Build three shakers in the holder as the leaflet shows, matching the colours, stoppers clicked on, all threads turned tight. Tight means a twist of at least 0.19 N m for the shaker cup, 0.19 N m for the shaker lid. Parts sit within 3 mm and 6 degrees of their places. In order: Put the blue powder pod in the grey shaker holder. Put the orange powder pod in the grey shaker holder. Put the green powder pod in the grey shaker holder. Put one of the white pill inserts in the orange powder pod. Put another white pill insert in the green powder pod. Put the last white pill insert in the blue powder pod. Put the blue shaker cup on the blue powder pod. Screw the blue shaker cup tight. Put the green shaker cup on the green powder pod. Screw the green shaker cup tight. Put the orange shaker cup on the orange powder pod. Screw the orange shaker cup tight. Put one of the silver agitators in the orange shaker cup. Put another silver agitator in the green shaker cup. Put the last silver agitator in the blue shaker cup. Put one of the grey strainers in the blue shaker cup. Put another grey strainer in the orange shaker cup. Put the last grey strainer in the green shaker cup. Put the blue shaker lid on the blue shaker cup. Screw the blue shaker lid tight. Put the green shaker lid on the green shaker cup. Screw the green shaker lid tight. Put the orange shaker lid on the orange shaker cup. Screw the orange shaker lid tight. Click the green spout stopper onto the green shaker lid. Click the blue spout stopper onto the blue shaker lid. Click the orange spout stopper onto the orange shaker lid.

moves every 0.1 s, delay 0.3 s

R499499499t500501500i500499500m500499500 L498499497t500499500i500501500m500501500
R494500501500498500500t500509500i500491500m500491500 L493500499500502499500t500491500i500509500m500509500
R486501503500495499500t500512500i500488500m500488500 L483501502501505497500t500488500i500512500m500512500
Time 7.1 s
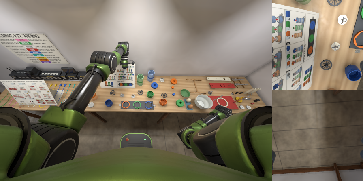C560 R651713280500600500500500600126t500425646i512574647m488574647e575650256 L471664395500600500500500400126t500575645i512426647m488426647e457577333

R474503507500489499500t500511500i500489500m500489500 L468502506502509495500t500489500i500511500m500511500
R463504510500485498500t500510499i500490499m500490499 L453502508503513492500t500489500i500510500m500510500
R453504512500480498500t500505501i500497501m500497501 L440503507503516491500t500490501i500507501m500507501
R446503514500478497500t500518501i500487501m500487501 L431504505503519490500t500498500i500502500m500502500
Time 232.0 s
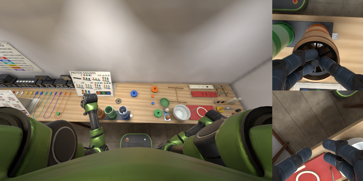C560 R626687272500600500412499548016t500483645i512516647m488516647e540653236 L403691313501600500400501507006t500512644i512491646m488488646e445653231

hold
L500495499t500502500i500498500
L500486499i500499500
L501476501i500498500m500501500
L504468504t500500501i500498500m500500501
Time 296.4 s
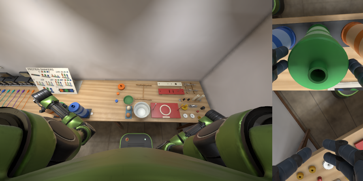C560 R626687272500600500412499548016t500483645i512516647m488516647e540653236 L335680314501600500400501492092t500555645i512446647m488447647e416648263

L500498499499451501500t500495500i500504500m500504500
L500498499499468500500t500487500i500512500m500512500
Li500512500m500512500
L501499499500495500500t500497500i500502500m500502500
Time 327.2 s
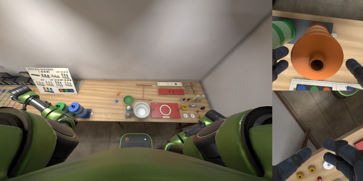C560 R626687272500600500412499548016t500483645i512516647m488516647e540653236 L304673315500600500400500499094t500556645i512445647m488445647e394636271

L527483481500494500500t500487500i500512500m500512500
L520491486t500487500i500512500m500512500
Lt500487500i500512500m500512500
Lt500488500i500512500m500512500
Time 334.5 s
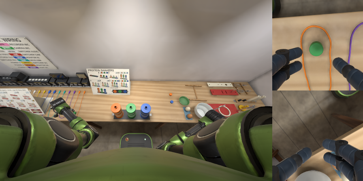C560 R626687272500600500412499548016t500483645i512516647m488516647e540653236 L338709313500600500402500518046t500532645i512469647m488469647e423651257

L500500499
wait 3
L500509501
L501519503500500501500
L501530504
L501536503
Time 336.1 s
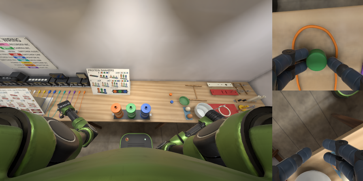C560 R626687272500600500412499548016t500483645i512516647m488516647e540653236 L338724315499600500402500518025t500522646i512480647m488479647e421650259

Lt500468482i500525488m500526488
Lm500526488
L501497499t500470484i500526489m500528488
L504488499500501500500
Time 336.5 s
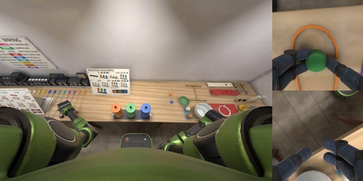C560 R626687272500600500412499548016t500483645i512516647m488516647e540653236 L338724315499600500402499518022t500519644i512480646m488479646e421650259

L508477499500502500500t500471485
L522465499500504500500
L537458498500507500500
L550455497500510500500
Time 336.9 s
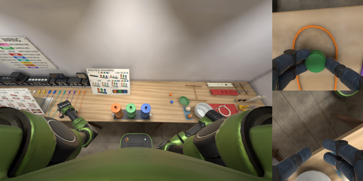C560 R626687272500600500412499548016t500483645i512516647m488516647e540653236 L339722315499600500402499518021t500518643i512480646m488479646e422650258

L558456497500511499500
L563458497500512499500
L565460498499513499500
L566462497499513499500
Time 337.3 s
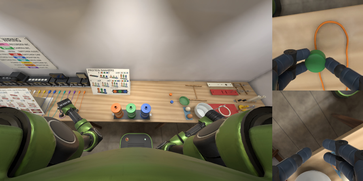C560 R626687272500600500412500548016t500483645i512516647m488516647e540653236 L351709315499600500404499527021t500518643i512480646m488479646e432653251

L567464497499513499500
L567465497500513499500
L568466497500513499500
L568466497500514499500
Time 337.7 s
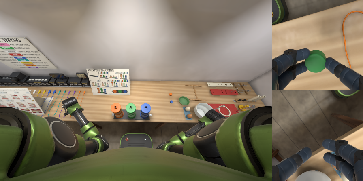C560 R626687272500600500412500548016t500483645i512516647m488516647e540653236 L371697314499600499408499540021t500518643i512480646m488479646e442654242

L568467498499514499500
L568467498499514499500
L569468498500513498500
L569468497500513498500t500472486i500527488m500529487
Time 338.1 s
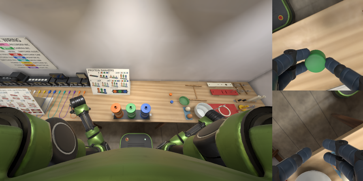C560 R626687272500600500412499548016t500483645i512516647m488516647e540653236 L395685314499600499416499554021t500518643i512480646m488479646e447653232

L569469497500513498500
L569469497499514499500
L570471498499514499500
L570472498499514499500
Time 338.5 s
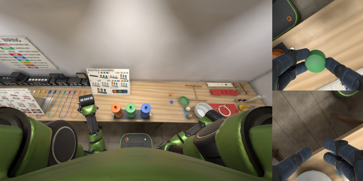C560 R626687272500600500412499548016t500483645i512516647m488516647e540653236 L413676313499600499423500564021t500518643i512481646m488479646e445652224

L571473498500514498500
L571474498500514498500
L572475498499514498500
L573477498499514498500
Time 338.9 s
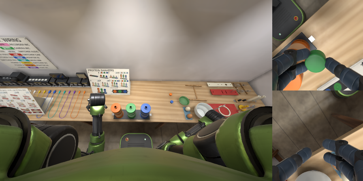C560 R626687272500600500412499548016t500483645i512516647m488516647e540653236 L435667313499600499433500575021t500518643i512481646m488479646e439652225

L574480498499514498500
L575485498499514498500
L574492497499514499500
L569505497499513499500
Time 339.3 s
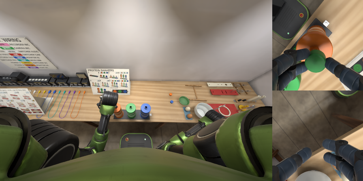C560 R626687272500600500412499548016t500483645i512516647m488516647e540653236 L457660313500600499445501584021t500518643i512481646m488479646e437653234

L560518497500512499500
L542526498
L525527499500505498500
L511520499
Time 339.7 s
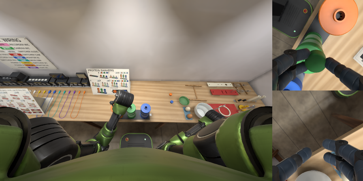C560 R626688272500600500412499548016t500483645i512516647m488516647e539653236 L478660312499600498458502591021t500518643i512481646m488479646e441654243

hold
hold
hold
hold
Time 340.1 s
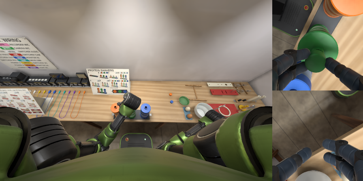C560 R626687272500600500412499548016t500483645i512516647m488516647e539653236 L485667312501600498462502592021t500518643i512481646m488479646e440654242

hold
hold
L499500499
hold
Lt500473487i500527487m500530486
L499500499
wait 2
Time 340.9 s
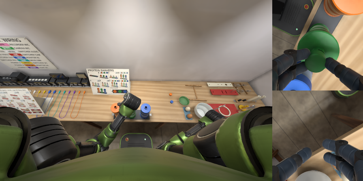C560 R626687272500600500412499548016t500483645i512516647m488516647e539653236 L485667312501600498462502592021t500518643i512481646m488479646e440654242

L498501500500500501500
L498503501
L498505501
L499506501500500501500
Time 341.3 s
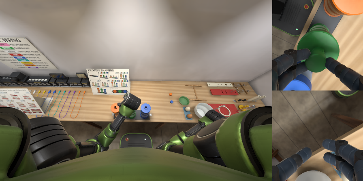C560 R626687272500600500412499548016t500483645i512516647m488516647e539653236 L485667312501600498462502592021t500519644i512481645m488480646e440654242

L499508500
L499509499
L499510499
L499509499
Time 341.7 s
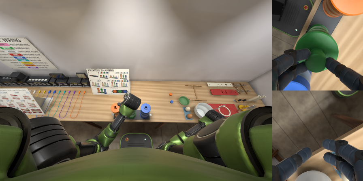C560 R626687272500600500412499548016t500483645i512516647m488516647e539653236 L484669313500600498462502592021t500519644i512481645m488480646e440654242

L499509499
Lt500471486i500525489m500527488
hold
hold
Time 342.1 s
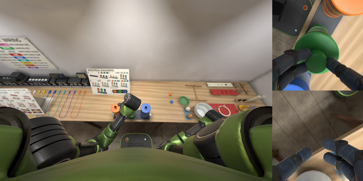C560 R626688272500600501412499548016t500483645i512516647m488516647e539653237 L484671313500600498462502592021t500520644i512482644m488481645e439654242

L499502500t500468483i500523491m500524491
L499497499
L499493499
L500490499i500524490m500526489
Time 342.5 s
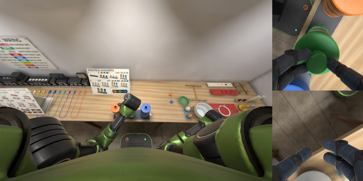C560 R626688272500600501412499548016t500483645i512516647m488516647e539653237 L484671313500600498462502592021t500520644i512483644m488481644e439654241

L500490499500500500500
hold
Lt500470485i500526489m500528488
L499498499
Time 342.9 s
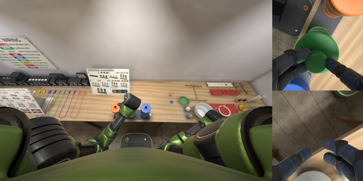C560 R626687272500600500412499548016t500483645i512516647m488516647e539653236 L484669312500600497462502592021t500519643i512481645m488480646e440654242

hold
hold
L500501500500500501500
L500503500
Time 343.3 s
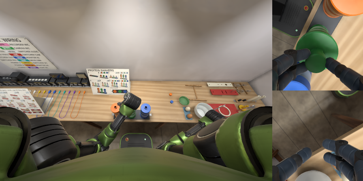C560 R626687272500600500412499548016t500483645i512516647m488516647e539653236 L484668312500600497462502592021t500519643i512481645m488480646e440654242

L501506500
L500510499
L500512499
L499513499
L499510499
